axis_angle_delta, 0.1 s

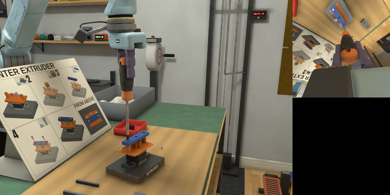R 644 -252 273, 3 3 -100, 76 -65 1, 31. Base. Camera 907 -843 361, -32 92 -23, 94 33 0

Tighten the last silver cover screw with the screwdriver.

position: 0.4 0.5 -0.3; rotation: 0.00 0.00 -1.00 24.8; gripper: 0.0
base: 0.0 0.0 0.0
